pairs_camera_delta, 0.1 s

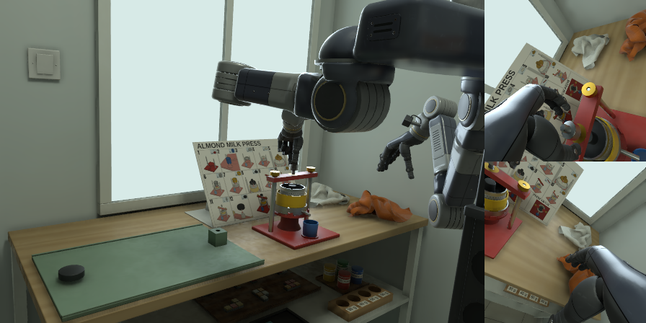R 490 32 1257, -6 98 18, -50 -18 85, 96, tips 15 -12 123, 21 106 124, 4 106 125, -13 107 122, -28 104 102. L 167 9 1273, -4 98 19, -8 18 -98, 54, tips 14 -12 124, 24 -81 126, 6 -82 125, -10 -41 65, -22 -40 58. Base. Camera 452, 6 -98 -18

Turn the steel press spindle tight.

R: position x=+0 y=+0 z=+0 | L: position x=-5 y=-2 z=+15 rotation rx=-0.2 ry=-2.1 rz=+0.3 grip=-1 thumb thumb_x=+0 thumb_y=-1 thumb_z=+0 index index_x=+0 index_y=+0 index_z=+0 middle middle_x=+0 middle_y=+0 middle_z=+0 ring ring_x=+0 ring_y=+1 ring_z=+1 little little_x=+0 little_y=+0 little_z=+0 | base forward=+0 left=+0 turn_left=+0.0
